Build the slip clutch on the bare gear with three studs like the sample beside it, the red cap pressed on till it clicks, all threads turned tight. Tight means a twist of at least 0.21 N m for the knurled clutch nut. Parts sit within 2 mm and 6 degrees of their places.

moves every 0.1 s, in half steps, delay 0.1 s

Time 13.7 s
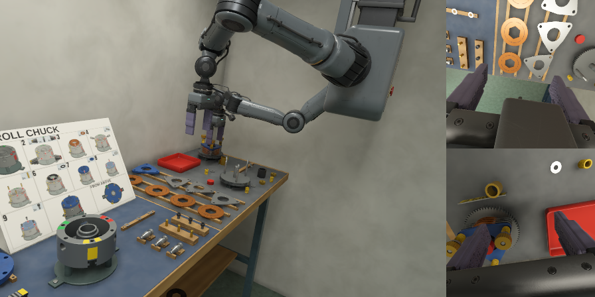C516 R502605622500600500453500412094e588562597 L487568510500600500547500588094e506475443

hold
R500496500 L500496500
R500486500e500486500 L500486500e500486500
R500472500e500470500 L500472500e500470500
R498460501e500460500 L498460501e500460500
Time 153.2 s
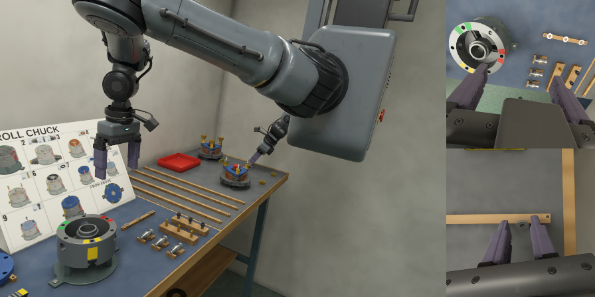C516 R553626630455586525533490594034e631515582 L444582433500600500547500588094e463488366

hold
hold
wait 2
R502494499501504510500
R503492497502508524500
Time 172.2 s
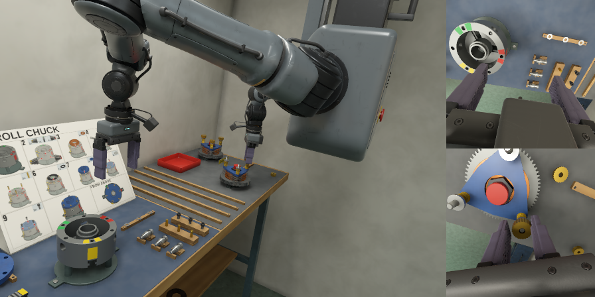C516 R543609573499600500492500600031e610513588 L444582433500600500547500588094e463488366

R457500507500478500500
R429498489500480500500e420494510
R445498481501480502500
R489498481501480502500
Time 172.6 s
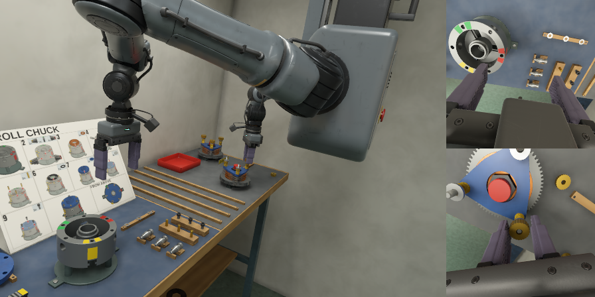C516 R539610573500600499475501597031e604513588 L445582433500600500547500588094e463488366

R544502497500480500500
R570502522500480500500
R551500530500480497500
R507500520499480498500
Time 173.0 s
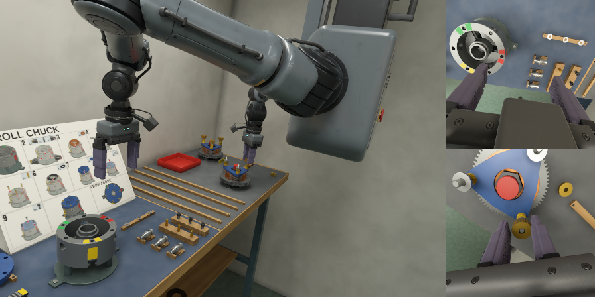C516 R544609574499600500460500592031e610512588 L444582433500600500547500588094e463488366

R455500496500480500500
R435500468500478500500
R454500463501478502500
R494500477501480502500
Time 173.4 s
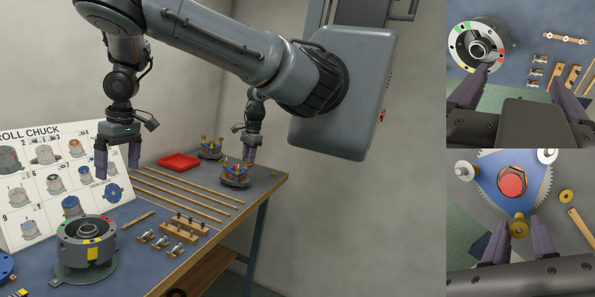C516 R539609573501600499446501584032e604512588 L445582433500600500547500588094e463488366

R541500512500480500500
R560500544500480500500
R539502543500480500500
R498502523500480500500
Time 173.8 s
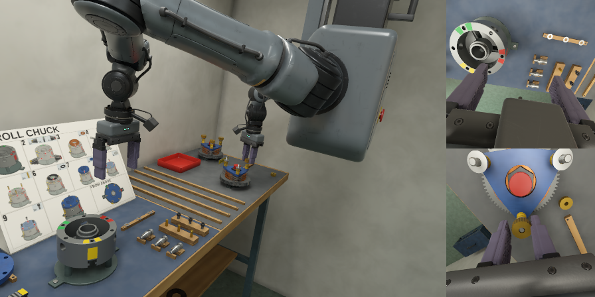C516 R544609575500600500433500574031e610512588 L444582433500600500547500588094e463488366

R459500482500480500500
R446498448500478500500e434492508
R466498450501478502500
R501498476501480502500
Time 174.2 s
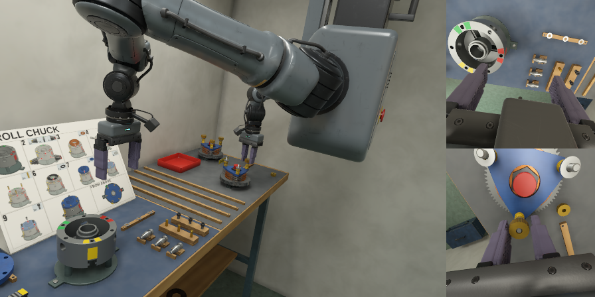C516 R540610572501600500422501562031e604512589 L445582433500600500547500588094e463488367

R535500523500480500500
R543502558498480501500
R525502555499480498500
R494500524502480499500
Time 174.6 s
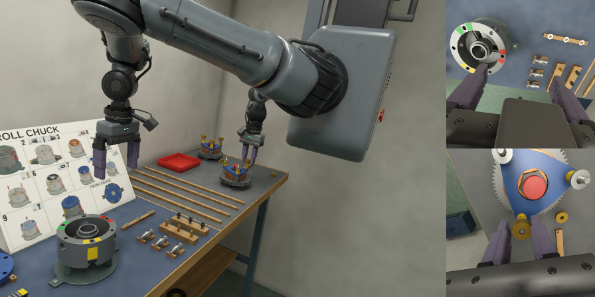C516 R543610575499600500413499549031e609512588 L444582433500600500547500588094e463488366

R469498472500480500500
R467500436500480500500
R483500442500480503500
R508500478500480503500
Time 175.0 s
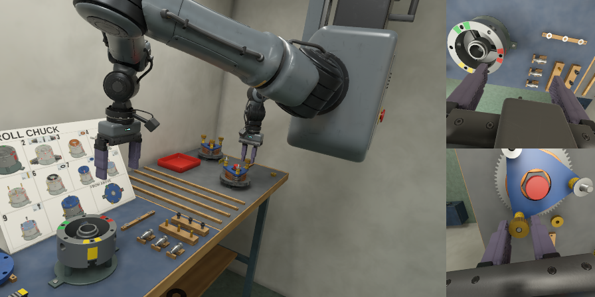C516 R540610572501600500406501534031e604512589 L445582433500600500547500588094e463488367

R524500532500480500500
R522500567499478498500
R503500557499478498500
R488500523502480499500
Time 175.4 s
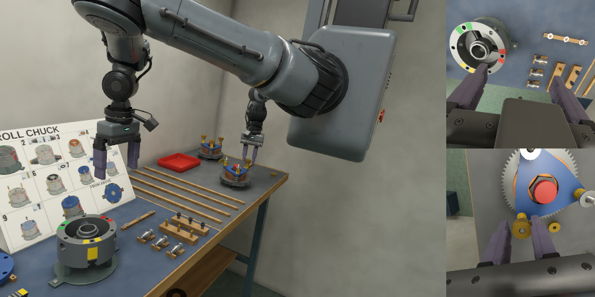C516 R542610575500600500402500519031e609512588 L444582433500600500547500588094e463488366

R486500483500480500500
R498500463500480500500
R502500467
R501500486
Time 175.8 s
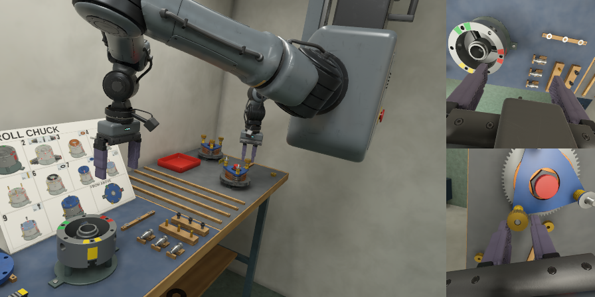C516 R541609575500600500400500503031e607512588 L445582433500600500547500588094e463488366

R500500500500500500500
hold
R500500500500500500485
hold
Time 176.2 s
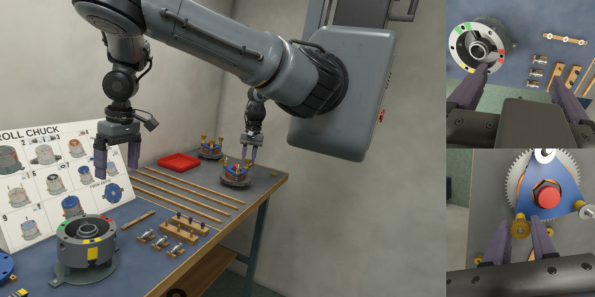C516 R541610573500600500400500501031e606512588 L444582433500600500547500588094e463488366

hold
hold
R500500500500508500500e498492501
R500500500500550500500
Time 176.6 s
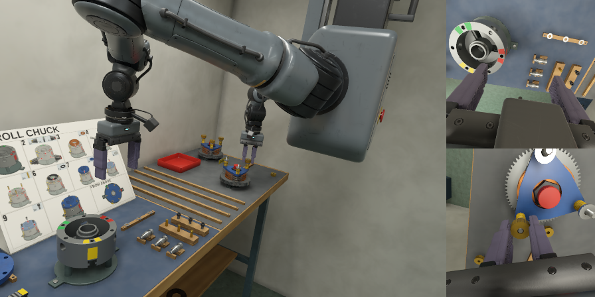C516 R541610573500600500400500501027e607512588 L444582433500600500547500588094e463488366

R500500500500594500500
R500500500500612500500
R500500500500616500500
R500500500500618500500
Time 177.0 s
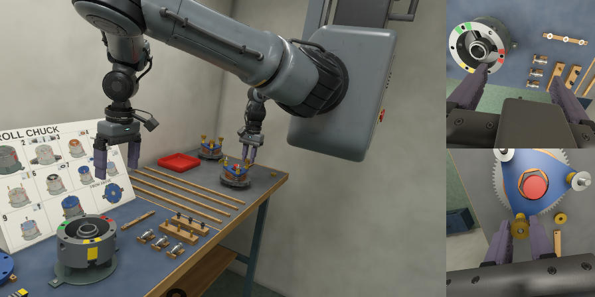C516 R541610573500600500417500556027e607512588 L444582433500600500547500588094e463488366

R500500500500618500500e498496501
R500500500500618500500
R500500500500618500500
R500500500500618500500
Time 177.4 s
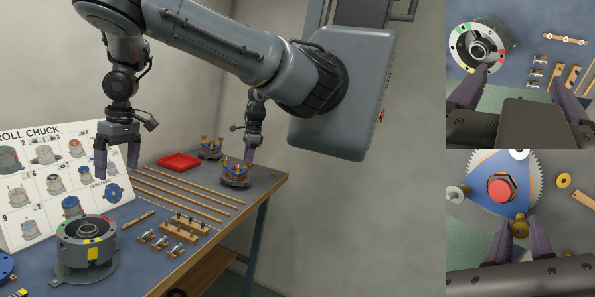C516 R541610573500600500491500600027e607512588 L444582433500600500547500588094e463488366

R500500500500616500500
R500500500500618500500
R500500500500620500500e497502500
R500500500500620500500
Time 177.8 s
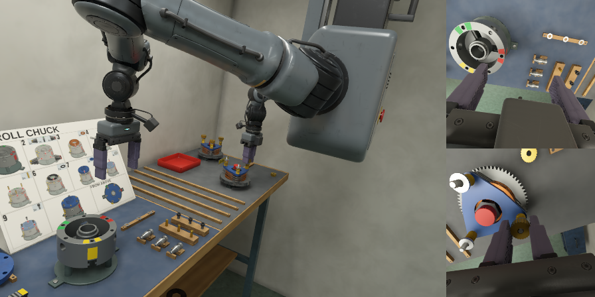C516 R541610573500600500571500571028e608514588 L444582433500600500547500588094e463488366

R500500500500616500500
R500500500500618500500
R500500500500618500500e496496501
R500500500500618500500
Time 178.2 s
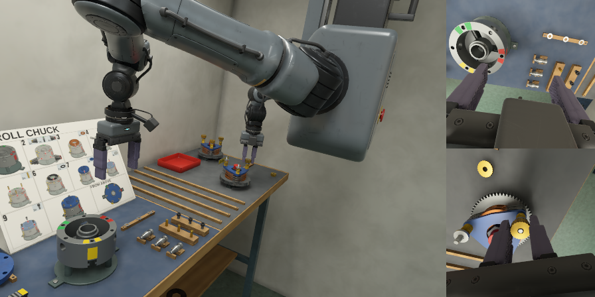C516 R541610573500600500599500490027e608515588 L444582433500600500547500588094e463488366

R500500500500610500500
R500500500498570501500
R500500500498526501500
hold
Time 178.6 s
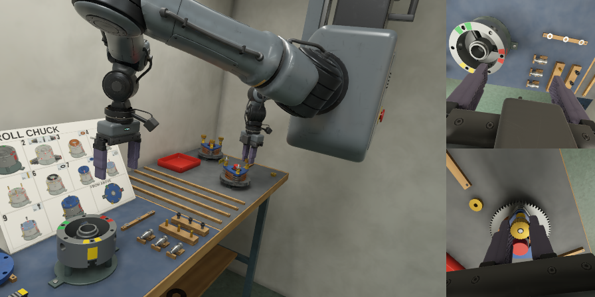C516 R541610573500600500568500426027e608514588 L444582433500600500547500588094e463488366

hold
R500500500500500500510
R500500500500500500508
hold
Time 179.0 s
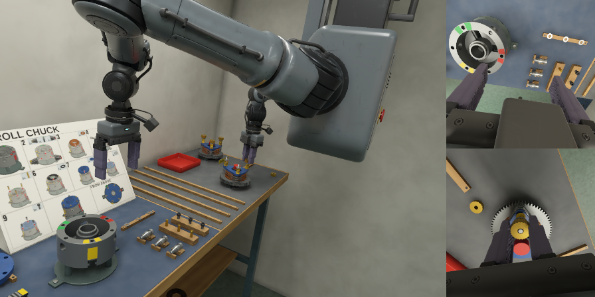C516 R541610573500600500566500425027e608514588 L444582433500600500547500588094e463488366

hold
R500496500
R498480501
R495462504500494500500
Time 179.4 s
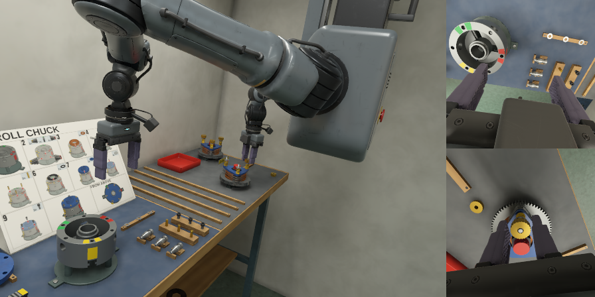C516 R541609573500600500566500425034e608514588 L444582433500600500547500588094e463488366

R487458522502474499500
R475466539502450499500
R465488552500434500500
R463516559499426498500
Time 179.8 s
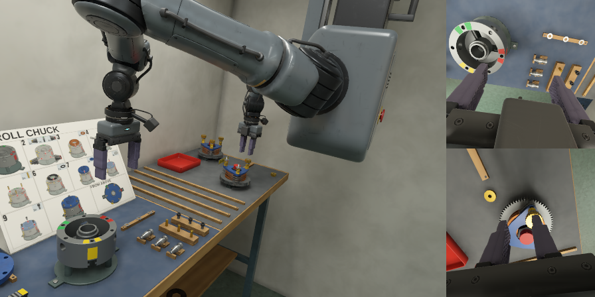C516 R537601579500600500583500445034e607512588 L444582433500600500547500588094e463488366

R464542556500428500500e456504503
R467562551500434500500
R475584539501450502500
R484596524501468502506
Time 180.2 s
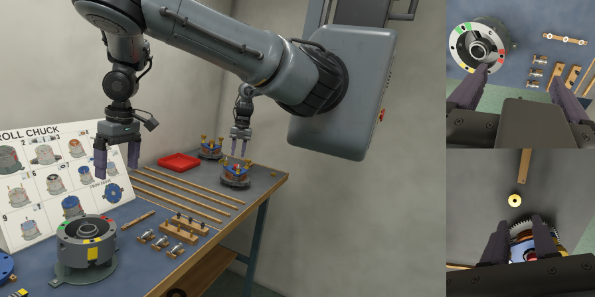C516 R529611591500600499600500493034e598513589 L444582433500600500547500588094e463488366

R493582511501484502500
R498558504
R501530502
R502508499500500500500
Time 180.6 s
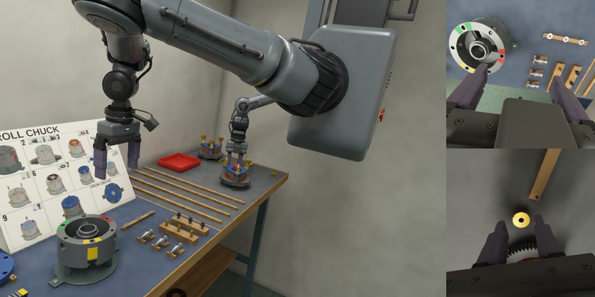C516 R528627594500600500600500503040e591520588 L444582433500600500547500588094e463488366

hold
hold
R500500500
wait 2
R500514500
R500528500
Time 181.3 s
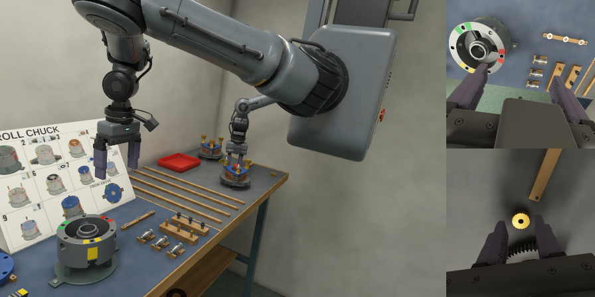C516 R528627594500600500600500503040e591521588 L444582433500600500547500588094e463488366

R500532500
R500528500500500500480
R500516500
R500504500
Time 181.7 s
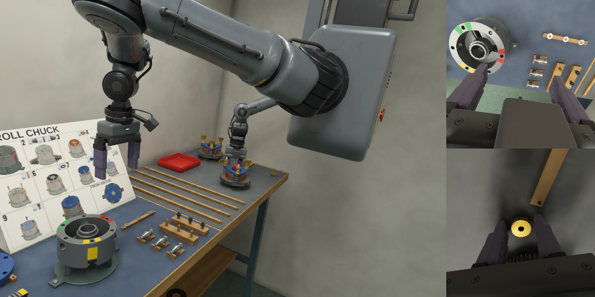C516 R528634594500600500600500503040e589523587 L444582433500600500547500588094e463488366

R500500500
hold
hold
R500498500
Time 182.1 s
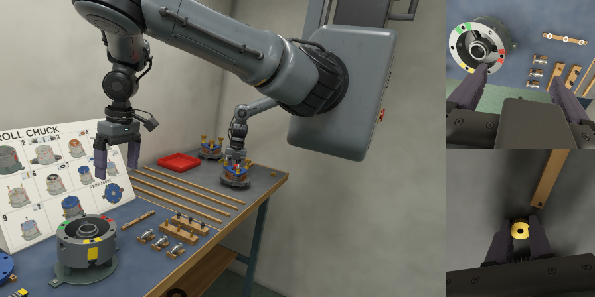C516 R528634594500600500600500503026e589524587 L444582433500600500547500588094e463488366

R500480500500500500493
R500456500500496500504
R499432498500482500500e518464506
R495422491500464500500e515460506
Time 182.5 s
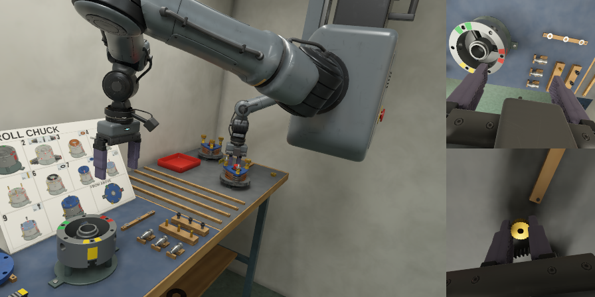C516 R528628593500600500600500507025e591522588 L444582433500600500547500588094e463488366

R493438485500438500500e508468504
R491466479502414499500
R489478478500404500500
R489478478500404500500
